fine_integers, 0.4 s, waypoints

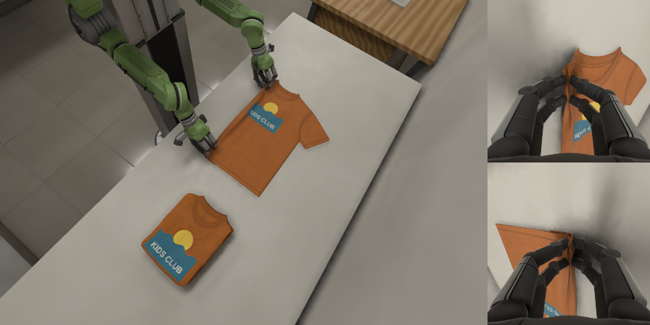R 325 -201 823, 47 0 -88, -88 -1 -47, 1, tips 18 -4 146, 18 12 146, -18 10 147, -18 -7 147. L 324 203 823, 46 0 -89, 89 0 46, 1, tips 18 7 147, 18 -11 146, -18 -10 147, -18 7 147. Base. Camera 600 -449 1622, -16 34 -93, 80 60 8
32504,-20109,82250,-19589,19434,-4879,51,1801,-436,14640,1842,1215,14601,-1842,1030,14678,-1842,-683,14689,32398,20341,82298,19532,19500,4767,107,1846,655,14693,1842,-1052,14621,-1842,-988,14650,-1842,732,14716,0,0,0

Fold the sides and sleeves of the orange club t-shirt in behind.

32412,-20126,82207,-19588,19436,-4880,0,1813,2176,12942,1842,-2562,12246,-1842,-2699,12169,-1842,3101,12005,32291,20353,82251,19526,19493,4776,0,1844,-2089,12975,1842,2757,12121,-1842,2811,12138,-1842,-3063,12037,6,-3,1
